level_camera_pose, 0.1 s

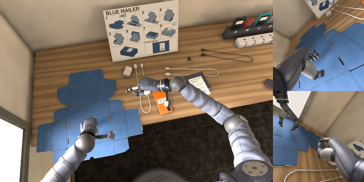R 2 887 429, -43 90 2, -87 -42 25, 0, tips 33 78 95, 29 110 121, 5 40 64, -10 38 59, -22 38 55. L -211 944 252, -1 100 -1, 19 -1 -98, 46, tips 15 -18 124, 21 -79 126, 4 -79 125, -12 -81 122, -27 -83 109. Base. Camera 1777, -1 89 45, 100 1 0
R500722357457590502413458525000t500500500i500500500m500500500r500500500l500500500 L447736313499600499519499402046t500500500i500500500m500500500r500500500l500500500 B500500500

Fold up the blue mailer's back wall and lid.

R502720362448585499415448511000i500499500l501499500 L450739313500600500519500402052t500505500i500498500
